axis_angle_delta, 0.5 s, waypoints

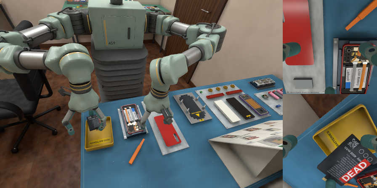R 524 -173 914, 23 -4 -97, -41 90 -13, 95, tips 0 -61 146, 52 28 146, -40 25 147. L 537 72 902, 0 0 -100, 54 -84 0, 96, tips 0 56 147, 49 -28 147, -48 -28 147. Base. Camera 806 -85 1345, -66 24 -71, 25 96 9

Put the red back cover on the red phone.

right position: 0.0 0.0 0.0; gripper: 8.0; thumb: 0.0 0.0 0.0; index: -0.6 -0.1 0.0; middle: 0.7 -0.1 -0.1
left position: -1.5 7.0 -3.8; rotation: 0.17 0.01 0.99 0.5; gripper: 9.6; thumb: 0.0 0.0 0.0; index: 0.0 0.0 0.0; middle: 0.0 -0.1 0.0
base: 0.0 0.0 0.0
